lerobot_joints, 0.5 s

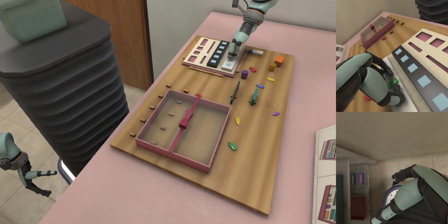R joints -28 13 -19 65 -143 1 -79, 135 -236 552, 67 57 -47, -5 -60 -80, 81, tips 13 -10 103, 18 89 104, 3 90 105. L joints 24 67 -35 68 141 -88 -60, 380 440 839, -19 -5 -98, -28 96 1, 13, tips 15 -20 90, 15 -54 91, 6 -37 53. Torso joints 312. Base. Camera 661 -176 1255, -47 48 -74, 74 68 -2
{"right_j1.pos": -28.0, "right_j2.pos": 12.6, "right_j3.pos": -18.8, "right_j4.pos": 65.2, "right_j5.pos": -143.3, "right_j6.pos": 1.5, "right_j7.pos": -78.8, "right_grip.pos": 100, "right_thumb_x.pos": 12.7, "right_thumb_y.pos": -10.5, "right_thumb_z.pos": 103.3, "right_index_x.pos": 17.8, "right_index_y.pos": 89.1, "right_index_z.pos": 104.2, "right_middle_x.pos": 3.4, "right_middle_y.pos": 89.7, "right_middle_z.pos": 105.3, "left_j1.pos": 23.7, "left_j2.pos": 67.5, "left_j3.pos": -35.5, "left_j4.pos": 67.6, "left_j5.pos": 141.4, "left_j6.pos": -88.0, "left_j7.pos": -59.6, "left_grip.pos": 16, "left_thumb_x.pos": 14.8, "left_thumb_y.pos": -20.5, "left_thumb_z.pos": 90.2, "left_index_x.pos": 15.2, "left_index_y.pos": -54.3, "left_index_z.pos": 91.4, "left_middle_x.pos": 5.7, "left_middle_y.pos": -37.4, "left_middle_z.pos": 53.1, "t1.pos": 311.5, "forward.pos": 0.0, "left.pos": 0.0, "turn_left.pos": 0.0}

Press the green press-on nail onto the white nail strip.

{"right_j1.pos": -27.9, "right_j2.pos": 12.6, "right_j3.pos": -18.9, "right_j4.pos": 65.0, "right_j5.pos": -143.3, "right_j6.pos": 1.4, "right_j7.pos": -78.8, "right_grip.pos": 100, "right_thumb_x.pos": 12.6, "right_thumb_y.pos": -10.3, "right_thumb_z.pos": 103.3, "right_index_x.pos": 17.8, "right_index_y.pos": 89.0, "right_index_z.pos": 104.3, "right_middle_x.pos": 3.4, "right_middle_y.pos": 89.6, "right_middle_z.pos": 105.3, "left_j1.pos": 26.3, "left_j2.pos": 68.5, "left_j3.pos": -37.4, "left_j4.pos": 67.8, "left_j5.pos": 143.4, "left_j6.pos": -88.1, "left_j7.pos": -58.5, "left_grip.pos": 14, "left_thumb_x.pos": 13.8, "left_thumb_y.pos": -22.3, "left_thumb_z.pos": 90.2, "left_index_x.pos": 14.7, "left_index_y.pos": -54.8, "left_index_z.pos": 91.4, "left_middle_x.pos": 5.7, "left_middle_y.pos": -36.9, "left_middle_z.pos": 59.7, "t1.pos": 312.0, "forward.pos": 0.0, "left.pos": 0.0, "turn_left.pos": 0.0}
